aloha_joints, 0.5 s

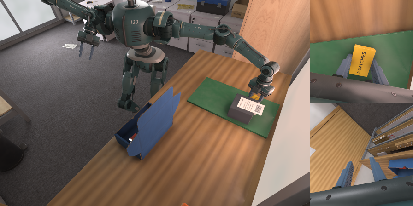R joints 139 39 -111 142 77 -76 59, 388 -122 1080, 71 0 -70, -50 71 -50, 40. L joints 87 97 -111 41 109 -75 -94, 174 798 845, 1 1 -100, 58 81 1, 44. Torso joints 355. Base. Camera 999 574 1587, -61 -30 -74, -38 92 -6
[1.525, 1.685, -1.932, 0.716, 1.896, -1.301, -1.633, 0.40, 2.427, 0.677, -1.941, 2.470, 1.342, -1.325, 1.029, 0.37, 0.355, 0.000, 0.000, 0.000]

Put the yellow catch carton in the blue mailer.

[1.558, 1.763, -1.489, 0.833, 1.532, -1.609, -1.523, 0.37, 2.427, 0.678, -1.941, 2.471, 1.342, -1.325, 1.029, 0.37, 0.355, 0.000, 0.000, 0.000]
